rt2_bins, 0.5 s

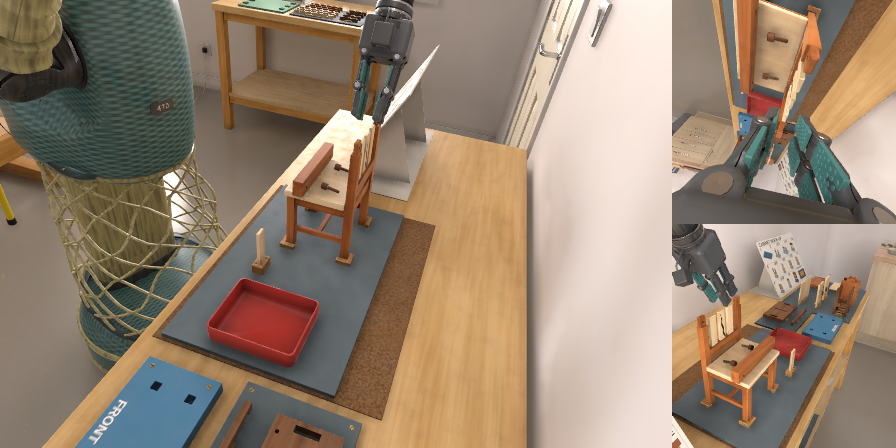R 728 65 305, 17 -50 -85, 95 33 0, 24. Camera 1107 -550 612, -45 65 -61, 78 62 8

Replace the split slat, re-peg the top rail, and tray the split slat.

0 128 128 121 128 128 126 200
